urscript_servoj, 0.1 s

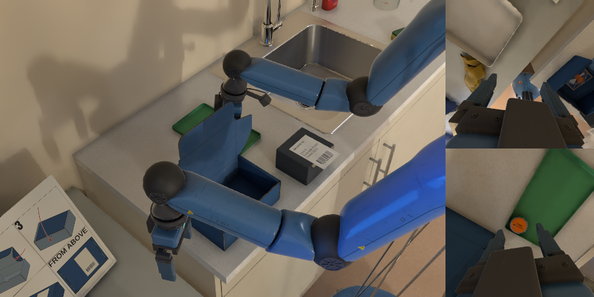R joints 2 20 83 3 -95 -17, 588 -225 87, 14 5 -99, 26 -97 -1, 68. L joints 3 26 89 0 -115 -3, 574 241 166, 0 0 -100, 0 -100 0, 94. Torso joints 845. Base. Camera 307 768 1049, 20 -68 -71, -97 -25 -3
servoj([0.0419, 0.3533, 1.4477, 0.0523, -1.6660, -0.2975]) # right
rq_move(71) # right
servoj([0.0520, 0.4501, 1.5597, -0.0003, -2.0086, -0.0515]) # left
rq_move(0) # left
set_torso([0.845])
set_base([0.000, 0.000, 0.0000])

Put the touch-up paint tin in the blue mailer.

servoj([0.0314, 0.3512, 1.4237, 0.0426, -1.6461, -0.3072]) # right
servoj([0.0522, 0.4495, 1.5611, 0.0000, -2.0095, -0.0516]) # left
set_base([0.000, 0.000, 0.0001])
